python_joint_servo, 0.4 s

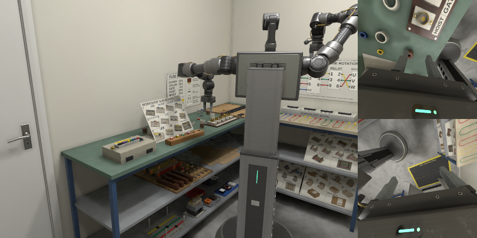R joints -29 147 61 115 -77 47 100, 417 -259 532, 0 0 -100, 90 -44 0, 110. L joints 69 72 -84 109 -79 -11 -65, 395 484 138, 0 1 -100, -19 -98 -1, 45. Torso joints 899. Base. Camera -1671 -165 635, 89 39 -25, 40 -92 -1
right.servo_j([-0.512, 2.560, 1.058, 2.014, -1.345, 0.828, 1.747])
right.gripper.move(0.110)
left.servo_j([1.198, 1.256, -1.468, 1.910, -1.373, -0.195, -1.133])
left.gripper.move(0.045)
torso.move(0.899)
base.move(0.000, 0.000, 0.000)

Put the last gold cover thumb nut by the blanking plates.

right.servo_j([-0.513, 2.559, 1.057, 2.013, -1.346, 0.827, 1.745])
left.servo_j([1.199, 1.254, -1.468, 1.910, -1.374, -0.196, -1.132])
base.move(0.129, -0.001, -0.017)
